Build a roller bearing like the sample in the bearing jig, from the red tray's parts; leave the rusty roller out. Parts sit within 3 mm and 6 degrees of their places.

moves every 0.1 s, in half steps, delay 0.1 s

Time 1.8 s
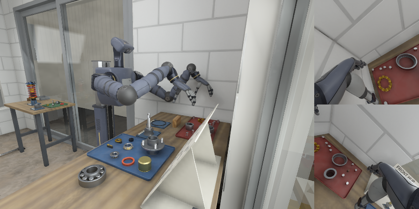C514 R540551470500600500593500463096t515488623i521606624m504606625r487607622l472604602e466534424 L589551538500600500407500537096t515512623i521394624m504394625r487393622l472396602e526564577

hold
R500496500 L500496500
R500488500e500488500 L500488500e500488500
R500476500e500476500 L500478500e500478500
R498466500e500468500 L498466500e500468500
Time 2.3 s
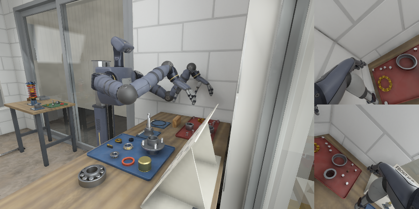C514 R540549470500600500593500463096t515488623i521606624m504606625r487607622l472604602e466531424 L589549538500600500407500537096t515512623i521394624m504394625r487393622l472396602e527562577

R498458500e500462500 L498458500e502460500
R500452500e502456500 L500452500e502454498
R500454500e502456500 L500454502e502456498
R500460502e500460500 L500458500e502460500
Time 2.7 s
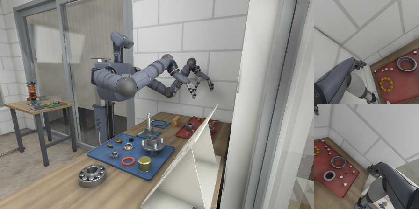C514 R540539470500600500593500463096t515488623i521606624m504606625r487607622l472604602e466522424 L589539538500600500407500537096t515512623i521394624m504394625r487393622l472396602e527552577

R500464500e500464500 L500464500e500464500
R500466500e500466500 L500466500e498464500
R500464500e500462500 L500464500e498462500
R500460500e500458500 L500460500e500460500
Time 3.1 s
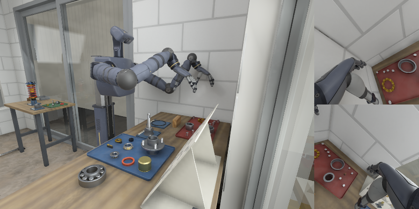C514 R540532470500600500593500463096t515488623i521606624m504606625r487607622l472604602e467516424 L589532538500600500407500537096t515512623i521394624m504394625r487393622l472396602e527546577

R500460500e500460500 L498460500e500462500
R498460500e500462500 L498460500e500460500
R498458500e500460500 L500458500e500458500
R500458500e500458500 L500458500e500458500
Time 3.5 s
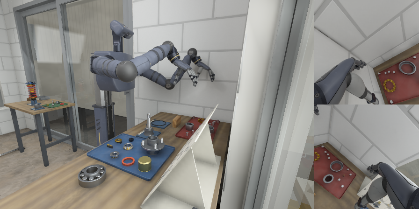C514 R540522470500600500593500463096t515488623i521606624m504606625r487607622l472604602e466507424 L589522538500600500407500537096t515512623i521394624m504394625r487393622l472396602e527537577

R500460500e500460500 L500460500e500460502
R500460500e500460500 L500460500e500460500
R500460500e500460500 L500460502e500460500
R500460500e500460500 L500460500e500462500
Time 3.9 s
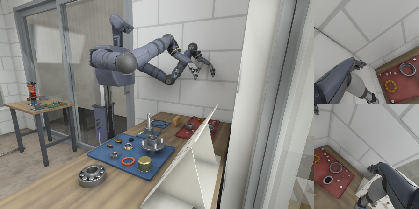C514 R540513470500600500593500463096t515488623i521606624m504606625r487607622l472604602e466498424 L589513538500600500407500537096t515512623i521394624m504394625r487393622l472396602e527528577

R500462500e500462500 L500462500e500464500
R500464500e500464500 L500464500e500464500
R500468500e498466500 L498468500e498466502
R498476502e498470498 L498476500e494474504
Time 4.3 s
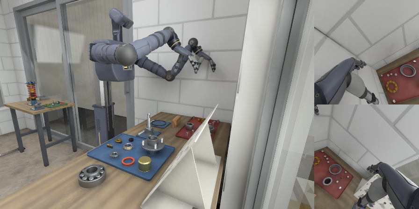C514 R540504470500600500593500463096t515488623i521606624m504606625r487607622l472604602e466487424 L589504538500600500407500537096t515512623i521394624m504394625r487393622l472396602e527518577

R498488502 L500488500e496486502
hold
hold
R502498498
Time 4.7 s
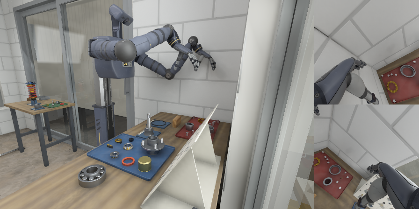C514 R540503470500600500593500463096t515488623i521606624m504606625r487607622l472604602e466485424 L589503538500600500407500537096t515512623i521394624m504394625r487393622l472396602e526516577

hold
hold
B500500498
B500500494
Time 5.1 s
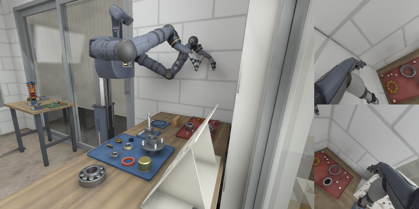C514 R540503469500600500593500463096t515488623i521606624m504606625r487607622l472604602e466485424 L589503538500600500407500537096t515512623i521394624m504394625r487393622l472396602e526516577

L500498500 B500500487
B500500480
B500500473
L498498496 B500500467
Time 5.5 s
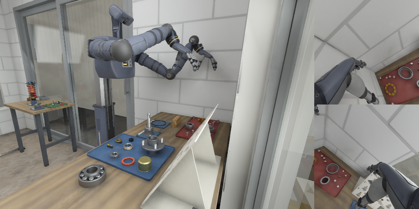C514 R537503464500600500591500459096t515488623i521606624m504606625r487607622l472604602e462485422 L588503530500600500409500541096t515512623i521394624m504394625r487393622l472396602e528516573

R496500498 B500500461
B500500455
R498498498 B500500450
B500500445
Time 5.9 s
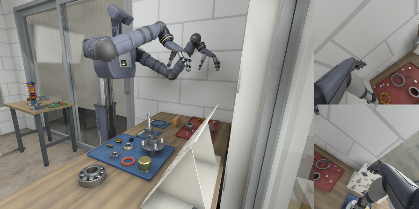C514 R523503447500600500584500446096t515488623i521606624m504606625r487607622l472604602e442485416 L584503505500600500416500554096t515512623i521394624m504394625r487393622l472396602e531516556

L498500498 B500500440
B500500435
R498500500 B500500431
B500500427
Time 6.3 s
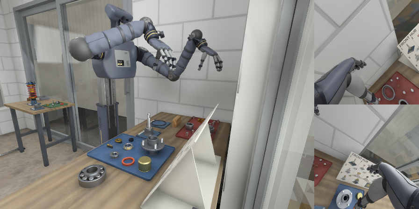C514 R502503428500600500572500430096t515488623i521606624m504606625r487607622l472604602e416485414 L573503473500600500428500570096t515512623i521394624m504394625r487393622l472396602e530516533

R498500500 L498498500 B500500424
B500500422
B500500421
B500500419
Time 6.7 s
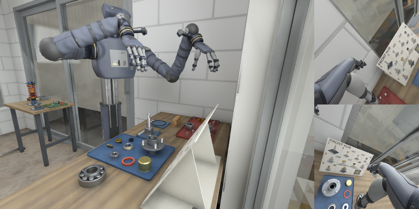C514 R471503411500600500553500415096t515488623i521606624m504606625r487607622l472604602e384485418 L551503438500600500447500585096t515512623i521394624m504394625r487393622l472396602e524516506

B500500417
B500500417
B500500417
B500500418
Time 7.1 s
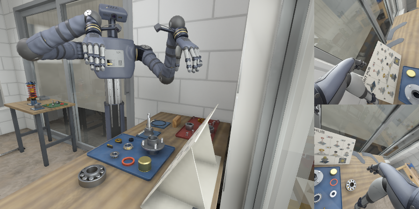C514 R435503402500600500530500405096t515488623i521606624m504606625r487607622l472604602e353485431 L519503407500600500470500595096t515512623i521394624m504394625r487393622l472396602e511516481

B500500419
B500500421
B500500423
B500500427
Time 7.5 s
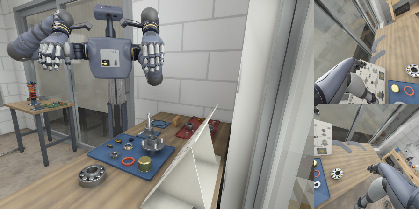C514 R400503402500600500506500400096t515488623i521606624m504606625r487607622l472604602e327485450 L482503387500600500494500600096t515512623i521394624m504394625r487393622l472396602e492516460

B500500430
B500500434
B500500438
B500500443
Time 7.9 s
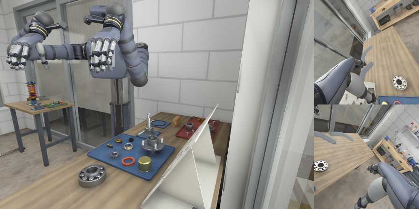C514 R374503408500600500487500401096t515488623i521606624m504606625r487607622l472604602e313485466 L452503378500600500513500599096t515512623i521394624m504394625r487393622l472396602e477516449

B500500448
B500500454
L504500500 B500500459
B500500465
